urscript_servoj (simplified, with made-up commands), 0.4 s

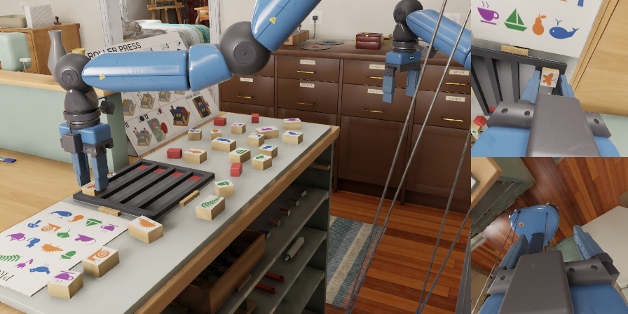R joints 0 -17 130 0 -113 0, 314 -216 106, 0 0 -100, 0 -100 0, 94. L joints 52 34 56 0 -90 63, 421 648 56, 1 0 -100, 90 43 0, 39. Torso joints 793. Base. Camera -479 929 456, 76 -54 -37, -59 -81 -3
right: servoj([-0.0004, -0.3025, 2.2724, -0.0002, -1.9702, 0.0007])
right: rq_move(0)
left: servoj([0.9058, 0.5894, 0.9815, 0.0053, -1.5683, 1.1047])
left: rq_move(150)
set_torso([0.793])
set_base([0.000, 0.000, 0.0000])

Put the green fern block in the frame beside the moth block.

right: servoj([0.0018, -0.3039, 2.2737, 0.0005, -1.9695, -0.0013])
left: servoj([0.9131, 0.5149, 1.1638, -0.0017, -1.6805, 1.0972])
left: rq_move(133)
set_base([0.000, 0.000, -0.0001])
